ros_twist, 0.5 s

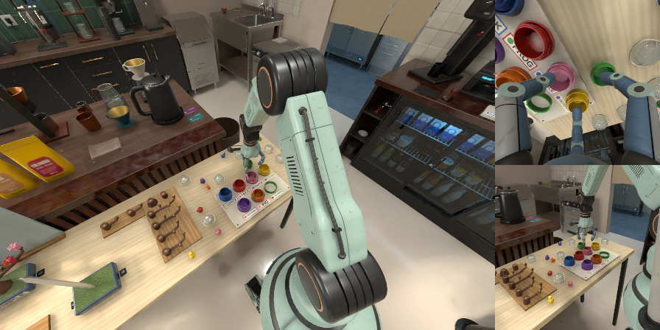R 478 -134 88, 0 0 -100, 58 -81 0, 76, tips 0 -46 146, 40 23 146, -40 23 147. Base. Camera 35 169 754, 52 -34 -78, -54 -84 0

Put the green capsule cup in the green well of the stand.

twist: {linear: {x: 0.092, y: -0.034, z: -0.005}, angular: {x: 0.00, y: 0.00, z: 0.00}}
gripper: {position: 0.077}
thumb: {thumb_x: 0.000, thumb_y: 0.000, thumb_z: 0.000}
index: {index_x: 0.000, index_y: 0.000, index_z: 0.000}
middle: {middle_x: 0.000, middle_y: 0.000, middle_z: 0.000}
cmd_vel: {linear: {x: 0.000, y: 0.000}, angular: {z: 0.000}}
